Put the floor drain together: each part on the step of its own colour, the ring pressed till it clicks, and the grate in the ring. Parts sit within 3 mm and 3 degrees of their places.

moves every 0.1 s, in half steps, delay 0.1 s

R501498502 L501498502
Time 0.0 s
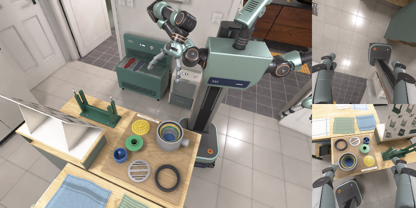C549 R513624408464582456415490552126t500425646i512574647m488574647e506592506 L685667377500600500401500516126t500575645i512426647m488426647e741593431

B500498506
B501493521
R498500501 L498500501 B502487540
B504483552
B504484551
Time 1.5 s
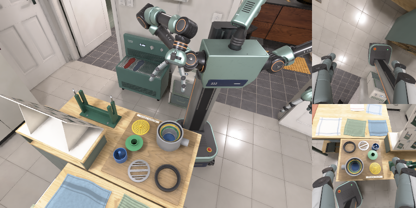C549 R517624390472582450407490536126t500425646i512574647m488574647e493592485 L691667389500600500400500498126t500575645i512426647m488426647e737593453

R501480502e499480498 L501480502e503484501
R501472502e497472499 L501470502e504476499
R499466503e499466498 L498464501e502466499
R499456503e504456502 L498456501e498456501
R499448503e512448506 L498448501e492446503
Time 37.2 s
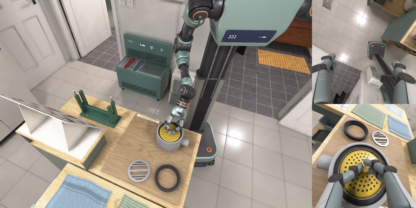C549 R527701376466570438407466513004t500490645i512506646m488516647e545633487 L691595389500600500400500498126t500575645i512426647m488426647e736522453

Rt500501500m500497499
Rt500499500m500499500
Rt500498500i500502500m500502500
Rt500497500i500503500m500503500
Rt500496500i500505500m500504500
Rt500492500i500509500m500505499
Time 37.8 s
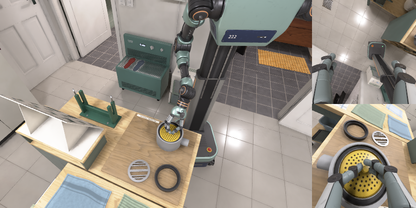C549 R528701376466571438407466513007t500489645i512507646m488518647e545633487 L691595389500600500400500498126t500575645i512426647m488426647e737522453

Rt500491501i500508501m500501500
Rt500491501i500506501m500498500
Rt500491502m500496500
Ri500502500
R498486501t500492502
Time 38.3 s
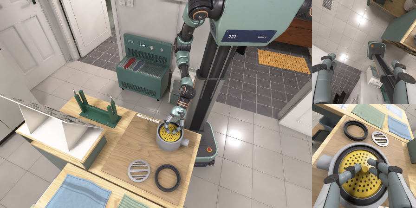C549 R527701376466570438407466513017t500484644i512516647m488519647e545633487 L691595389500600500400500498126t500575645i512426647m488426647e737522453

R498460501t500492502
R500440500t500489500i500509500m500508500
R499438503t500486500i500517500m500517500
R498454501t500486500i500519500m500519500
Ri500514500
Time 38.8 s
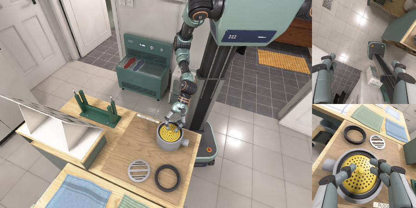C549 R528691376466571438407466512037t500470646i512524647m488524647e544632490 L691595389500600500400500498126t500575645i512426647m488426647e736522453

R498494501
hold
hold
Rt500496500i500504500m500504500
Rt500480500i500520500m500521500
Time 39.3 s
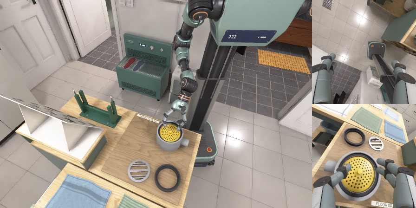C549 R527688376466571438407466513059t500461646i512538647m488538647e544632490 L691595389500600500400500498126t500575645i512426647m488426647e736522453

Rt500457494i500543495m500544495
Rt500447483i500551487m500551487
Rt500458481i500545482m500544482
Rt500475485i500528485m500527485
Rt500488492m500513491
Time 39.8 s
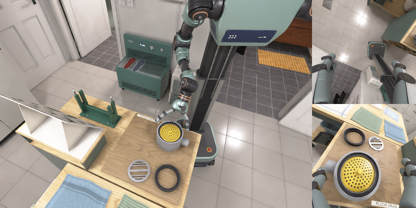C549 R527688376466571438407466513126t500407633i512594635m488594635e544632490 L691595389500600500400500498126t500575645i512426647m488426647e736522453

Rt500494495
Rt500496495
Rm500501499
R498502490499502498500t500507506i500490506m500491505
R496510469498504497500t500512510i500486508m500487508
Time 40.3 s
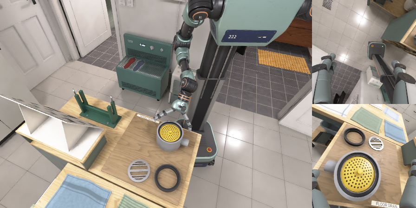C549 R527688376466571438407466513126t500398626i512603629m488602629e544632490 L691595389500600500400500498126t500575645i512426647m488426647e736522453

R492520447495506493500t500512510m500487508
R491528424493510493500t500513510i500491506m500488508
R489534410490512490500t500511508i500494504m500489508
R489536403489514488500t500505504i500495504m500495504
R489536403488516486500t500504503i500494504m500495503
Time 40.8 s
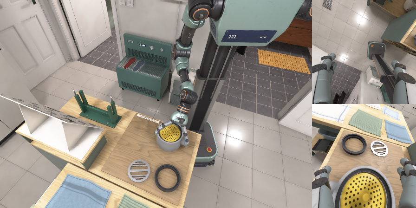C549 R525695358465569436406474522126t500416641i512586639m488583641e543639476 L691595389500600500400500498126t500575645i512426647m488426647e737522453

R489536408488516486500i500494503
R489538408488516486500t500504501i500497501m500495502
R488538406489514488500t500501501i500497502m500499501
R490538412490512490500i500499501
R491538424492512491500t500499500
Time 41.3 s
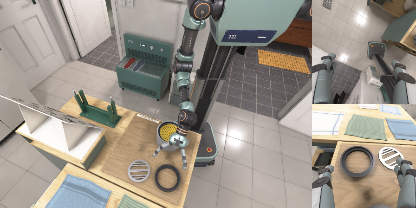C549 R523705332464566434408487537126t500419643i512581643m488579644e543644450 L691595389500600500400500498126t500575645i512426647m488426647e737522453

R493534444494508492500
R495528462495506493500
R496518481
R498508494
hold
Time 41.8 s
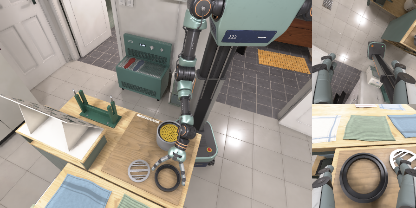C549 R521713320463565434410494543126t500419643i512580643m488580644e544642432 L691595389500600500400500498126t500575645i512426647m488426647e737522453

hold
hold
R498514504
R499530506
R499534506
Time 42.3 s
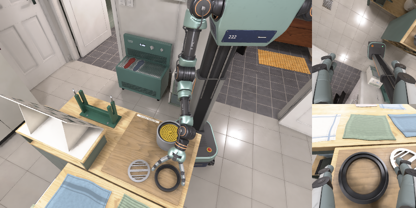C549 R521715320463566434410493543126t500419643i512580643m488580644e544642431 L691595389500600500400500498126t500575645i512426647m488426647e737522453

R499526503
R499514503
R499504503
hold
Rt500506503i500496503m500494503
Rt500507503i500495503m500493503
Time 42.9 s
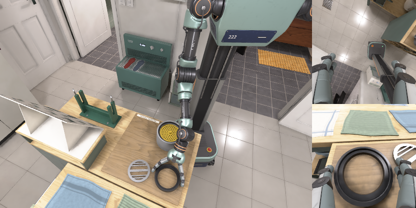C549 R521720321464565434410493543126t500419643i512580643m488580644e544642428 L691595389500600500400500498126t500575645i512426647m488426647e737522453

Ri500494503m500493502
Ri500493502m500494501
Rt500497499i500498501m500499501
Rt500501500i500497501m500497502
Rt500506502i500496502m500494503
Rt500510503i500492502m500490502
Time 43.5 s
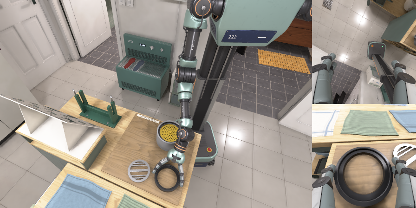C549 R521720321464565434410493543126t500423645i512573647m488573647e544642428 L691595389500600500400500498126t500575645i512426647m488426647e737522453

hold
Rt500508503i500495501m500490502
Rt500508503i500496500m500489502
Rm500488503
hold
R498496501
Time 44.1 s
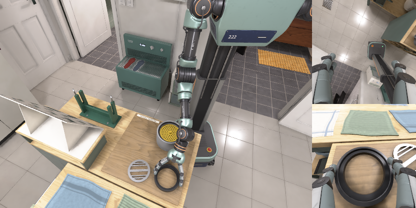C549 R521720321464565434410494543123t500427646i512562649m488572646e544642428 L691595389500600500400500498126t500575645i512426647m488426647e737522453

R499480503
R501458504
R500432514
R499414527498496501500
R503410549498492501500
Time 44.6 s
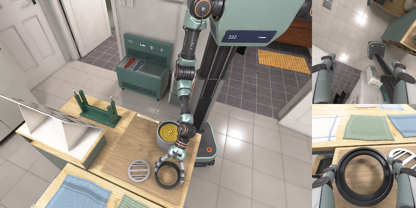C549 R521710322464566434410493543123t500427646i512562649m488572646e544643434 L691595389500600500400500498126t500575645i512426647m488426647e737522453

R503414568500492500500
R504428583500492500500
R506440593497490499500t500507502m500487503
R506458600497490499500
R508468606500490500500
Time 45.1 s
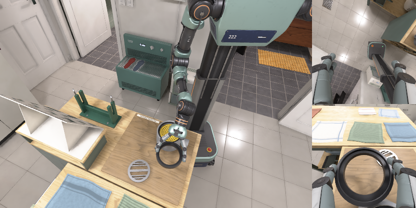C549 R523691342469565431407494535123t500427646i512562649m488572646e539643459 L691595389500600500400500498126t500575645i512426647m488426647e737522453

R506480608500490500500
R508490609500490500500
R506504600500492500500t500506503i500501500m500489503
R506514586500494500500
R503522561498494501500t500506502
